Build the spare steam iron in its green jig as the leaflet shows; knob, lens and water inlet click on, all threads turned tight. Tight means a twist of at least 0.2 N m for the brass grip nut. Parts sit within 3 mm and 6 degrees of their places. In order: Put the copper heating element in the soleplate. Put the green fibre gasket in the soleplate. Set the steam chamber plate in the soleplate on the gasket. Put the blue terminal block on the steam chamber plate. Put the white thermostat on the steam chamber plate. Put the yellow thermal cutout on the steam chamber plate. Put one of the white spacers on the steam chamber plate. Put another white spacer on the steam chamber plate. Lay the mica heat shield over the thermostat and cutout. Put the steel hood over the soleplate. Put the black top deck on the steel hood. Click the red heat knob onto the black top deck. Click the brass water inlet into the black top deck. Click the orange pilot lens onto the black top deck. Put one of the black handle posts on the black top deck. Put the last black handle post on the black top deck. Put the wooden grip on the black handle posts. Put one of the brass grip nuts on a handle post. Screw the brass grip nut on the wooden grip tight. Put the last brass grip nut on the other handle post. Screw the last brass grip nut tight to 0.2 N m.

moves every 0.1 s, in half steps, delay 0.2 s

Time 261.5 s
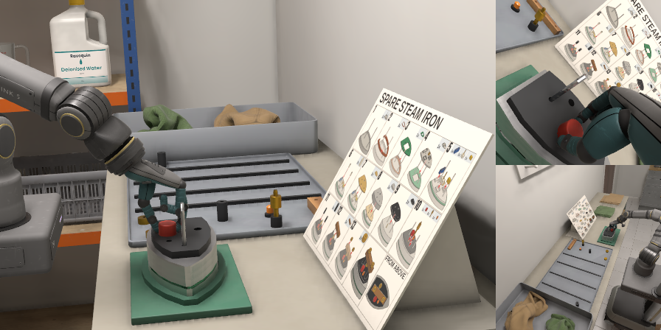C514 R466593536503600496599498515009t518524603i513555605m505538553e370523557

R503524500
R503526500
R503526500
hold
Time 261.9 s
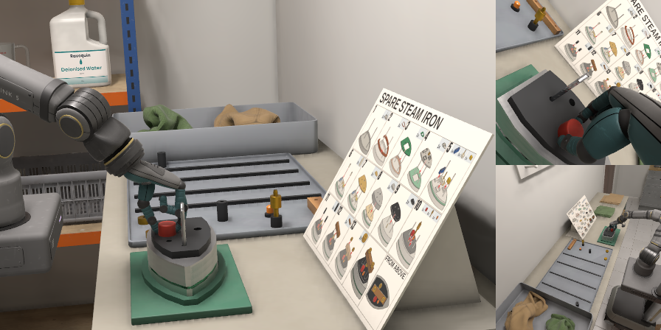C514 R466594536503600495599497515009t518524604i513555604m505538553e370523557

R503524500
hold
hold
R501510502t500523491i504477491
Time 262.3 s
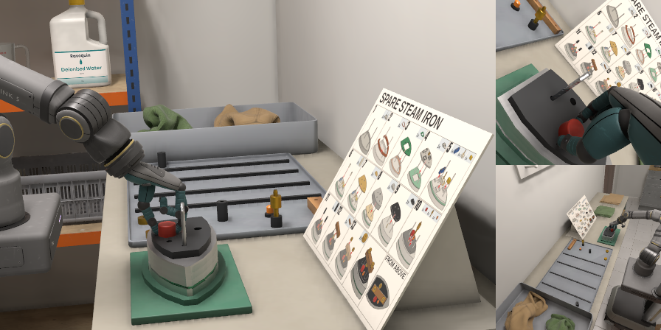C514 R466594536503600495599497514009t518524604i513555604m505538553e370523557

R501498502t500499500i500499500
R501494502i500501500
R501494502t499499500i498501500
Rt500499500i500501500
Rt500499500i500502500
